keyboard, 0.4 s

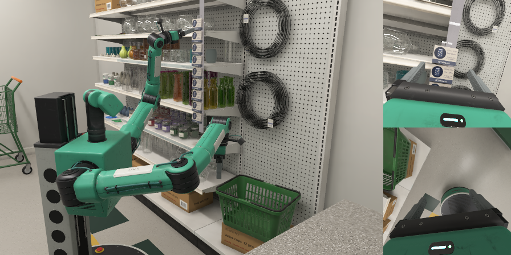R 122 545 1302, 0 100 0, -14 0 -99, 110. L -31 -68 1871, 77 -28 57, 59 0 -80, 110. Camera 1228, 0 26 97, 100 0 0

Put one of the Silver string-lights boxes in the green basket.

L> d16 r9 w16
